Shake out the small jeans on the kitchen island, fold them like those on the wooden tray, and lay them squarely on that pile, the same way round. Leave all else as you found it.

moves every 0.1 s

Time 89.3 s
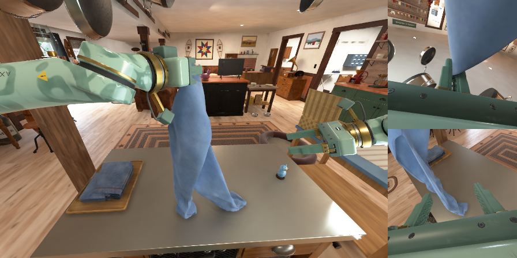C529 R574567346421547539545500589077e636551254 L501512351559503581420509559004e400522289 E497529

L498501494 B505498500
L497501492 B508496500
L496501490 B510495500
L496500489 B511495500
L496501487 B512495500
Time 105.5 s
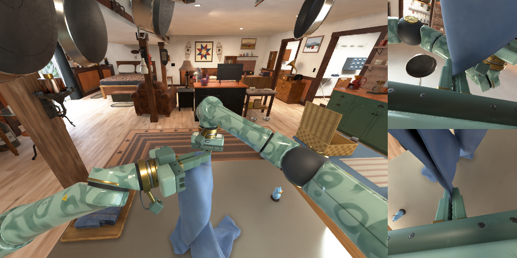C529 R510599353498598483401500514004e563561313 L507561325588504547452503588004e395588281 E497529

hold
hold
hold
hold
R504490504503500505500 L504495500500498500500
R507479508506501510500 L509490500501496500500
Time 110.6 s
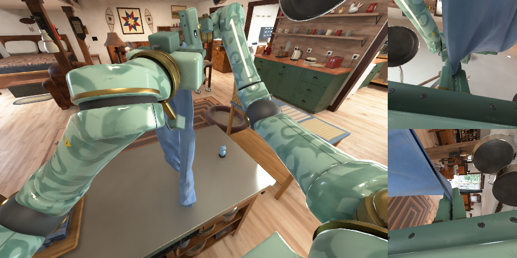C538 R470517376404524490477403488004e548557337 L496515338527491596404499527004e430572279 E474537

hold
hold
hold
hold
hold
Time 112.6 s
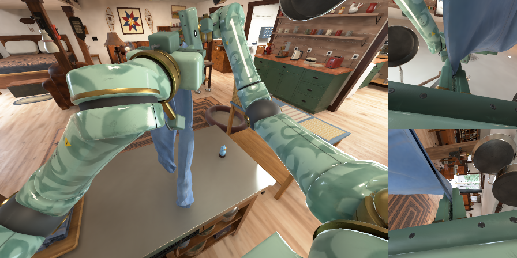C538 R470517376404524490477403488004e548557337 L496515338527491596404499527004e430572279 E474537

hold
hold
hold
hold
hold
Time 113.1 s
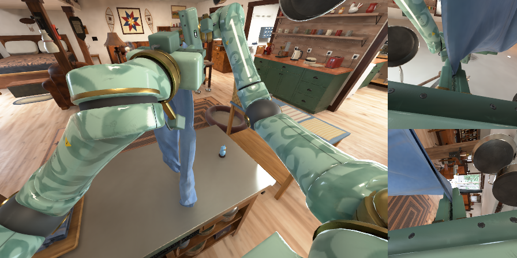C538 R470517376404524490477403488004e548557337 L496515338527491596404499527004e430572279 E474537

hold
hold
hold
hold
hold
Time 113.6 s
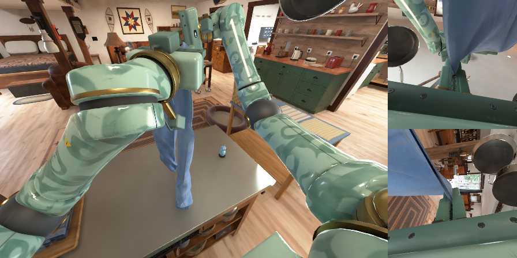C538 R470517376404524490477403488004e548557337 L496515338527491596404499527004e430572279 E474537

hold
hold
hold
hold
hold
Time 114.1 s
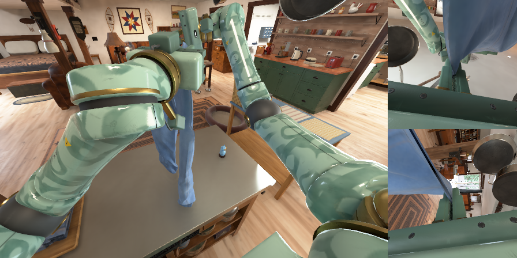C538 R470517376404524490477403488004e548557337 L496515338527491596404499527004e430572279 E474537

hold
hold
hold
hold
hold
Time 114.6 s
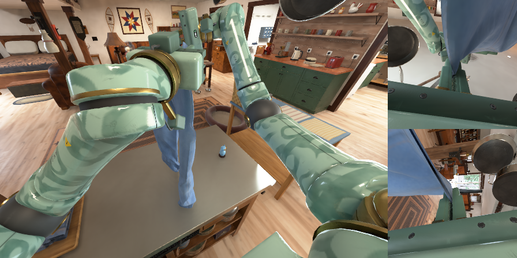C538 R470517376404524490477403488004e548557337 L496515338527491596404499527004e430572279 E474537

hold
hold
hold
hold
hold
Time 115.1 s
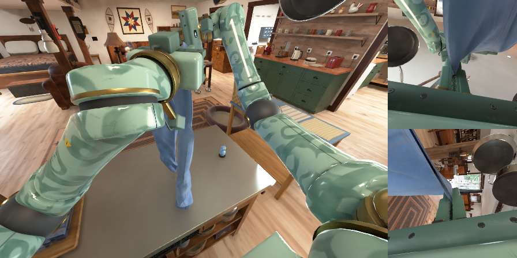C538 R470517376404524490477403488004e548557337 L496515338527491596404499527004e430572279 E474537

hold
hold
hold
hold
hold
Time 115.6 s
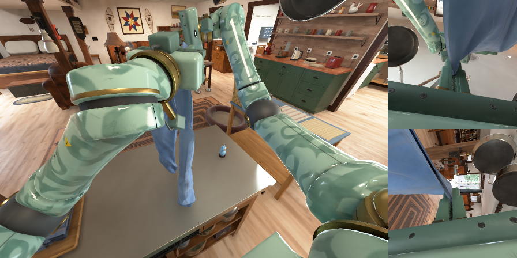C538 R470517376404524490477403488004e548557337 L496515338527491596404499527004e430572279 E474537

hold
hold
hold
hold
hold
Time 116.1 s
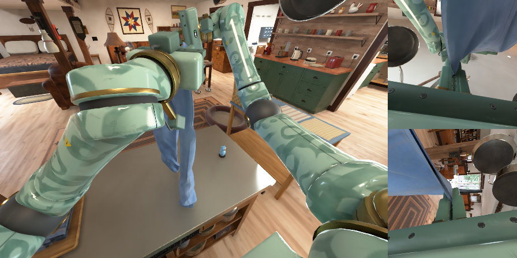C538 R470517376404524490477403488004e548557337 L496515338527491596404499527004e430572279 E474537

hold
hold
hold
hold
hold
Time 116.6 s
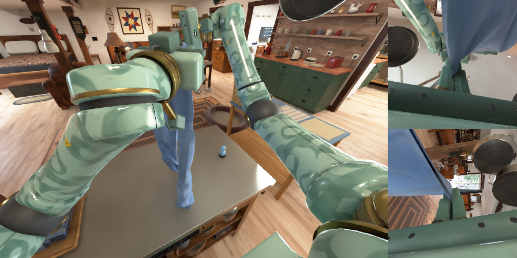C538 R470517376404524490477403488004e548557337 L496515338527491596404499527004e430572279 E474537

hold
hold
hold
hold
hold
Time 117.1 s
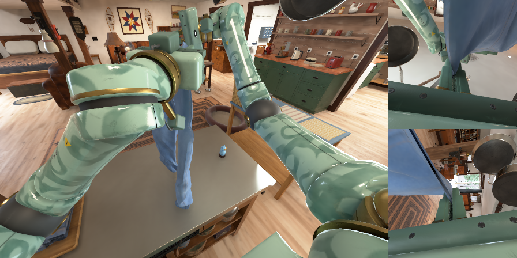C538 R470517376404524490477403488004e548557337 L496515338527491596404499527004e430572279 E474537

hold
hold
hold
hold
hold
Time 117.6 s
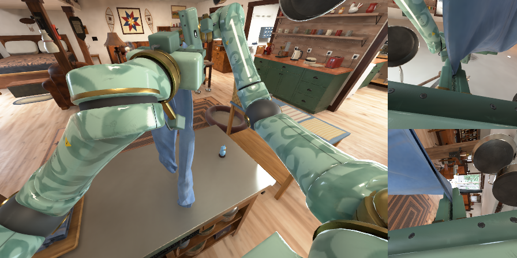C538 R470517376404524490477403488004e548557337 L496515338527491596404499527004e430572279 E474537

hold
hold
hold
hold
hold
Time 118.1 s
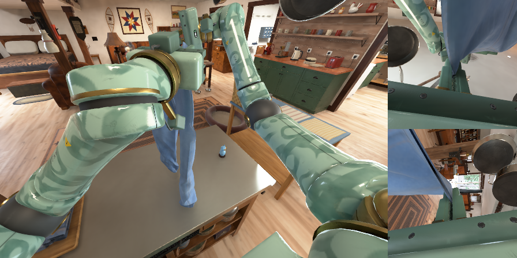C538 R470517376404524490477403488004e548557337 L496515338527491596404499527004e430572279 E474537

R524484511 L524485510e516471511
R544469521 L545471520e523440517
R539475516 L540477515e517446512
R510497502 L511497501
R460531481 L461529480
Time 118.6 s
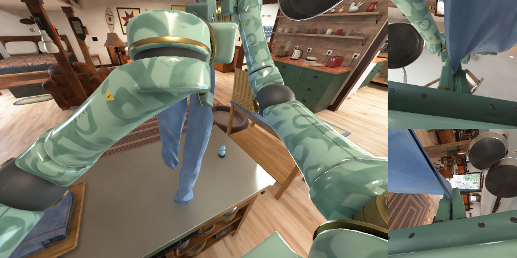C538 R482509381403524490477403488004e550547337 L507507344527491596404499527004e433556283 E474537

R419559464e468559493 L419557463
R423557465e468554490 L424556465
R461528480e482524493 L463529481
R521487506 L523487507
R572451531 L574451532
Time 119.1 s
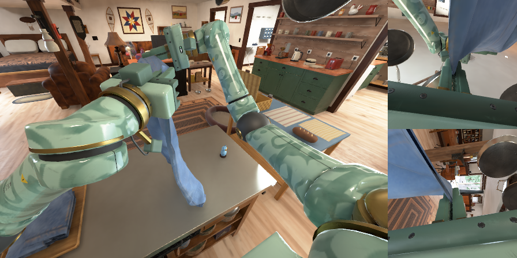C538 R462524372404525490476404488004e546564336 L488522335527491596404500527004e417571276 E474537

R584441538 L586442537
R549464521 L552465520
R495501496500501500500 L497500495
R438541472500501499500 L440538471e454540484
R412564461 L415561461e425561465
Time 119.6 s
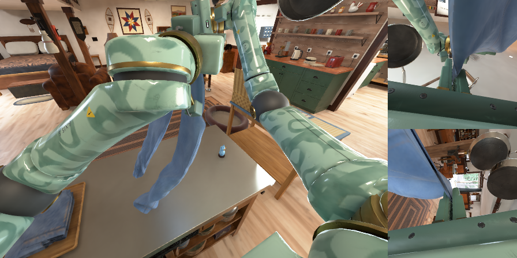C538 R478511380403524491477403488004e548554337 L503510342527491596404499527004e425562281 E474537

R436550470 L440547472
R483515489 L486514491
R543472516 L545472518
R582442537 L585441537
R572448532 L575448532
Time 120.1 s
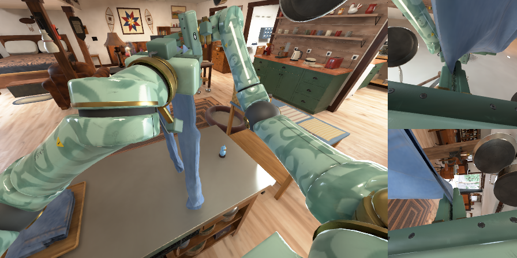C538 R474514378404525490477404488004e549554337 L499513341527491596404499527004e427561281 E474537

R531476512 L535477512
R469519486 L473516485e484517495
R421555465 L424550464e437554475
R417563463 L420558463
R453536477 L457535479
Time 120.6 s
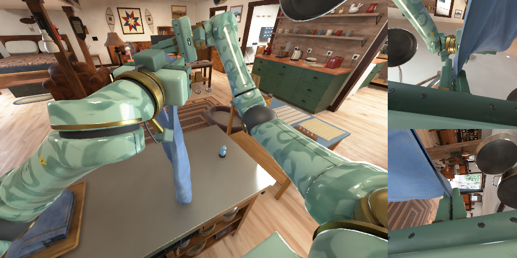C538 R462524372404525491476404488004e546563335 L487523334527490596404499527004e416572275 E474537

R504498498 L508497500
R549462519 L552461521
R555454523 L557453524
R522477509 L525476509
R488501495 L493498495
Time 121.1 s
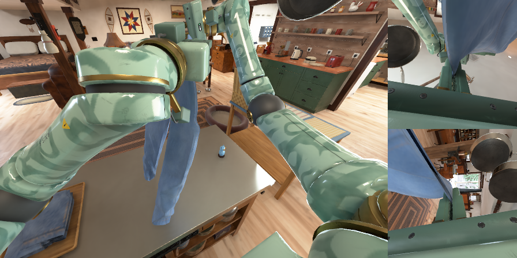C538 R473513377403524490477403488004e547553337 L498512340527492596404499527004e424561280 E474537

R480506492 L484503492
hold
hold
hold
R500502499
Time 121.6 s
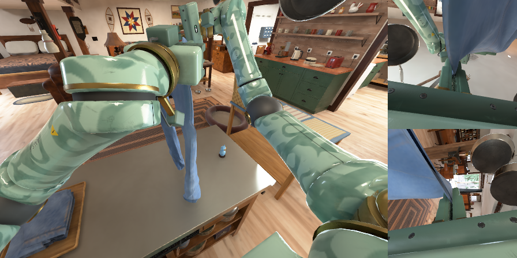C538 R470514376403524490477403488004e547554337 L496513338527491596404499527004e423562280 E474537

hold
hold
hold
hold
hold
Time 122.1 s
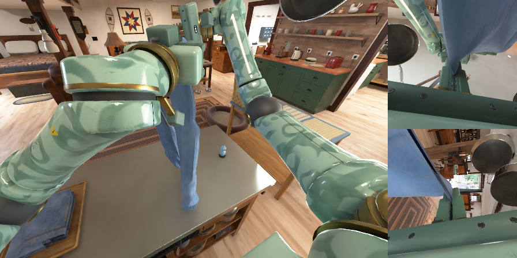C538 R470514376404525490477403488004e548554337 L496513338527491596404499527004e423562280 E474537

hold
hold
hold
hold
hold
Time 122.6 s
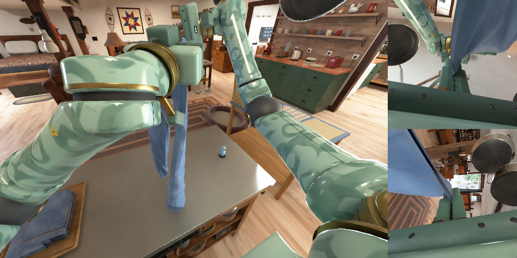C538 R470514376404525490477403488004e548554337 L496513338527491596404499527004e424562280 E474537

hold
hold
hold
hold
hold
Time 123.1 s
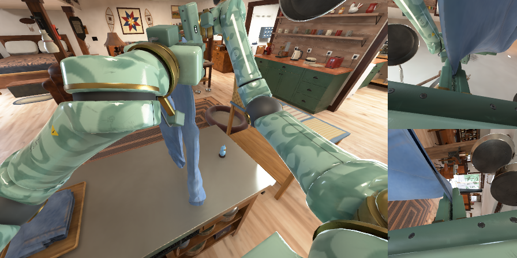C538 R470514376404525490477403488004e548554337 L496513338527491596404499527004e424562280 E474537

hold
hold
hold
hold
hold
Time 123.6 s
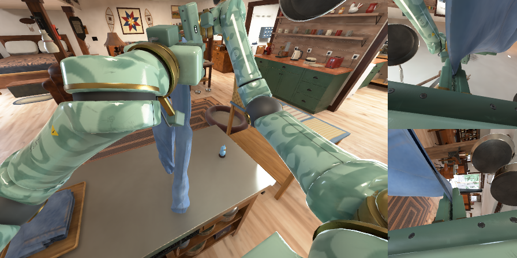C538 R470514376404525490477403488004e548554337 L496513338527491596404499527004e424562280 E474537

hold
hold
hold
hold
hold
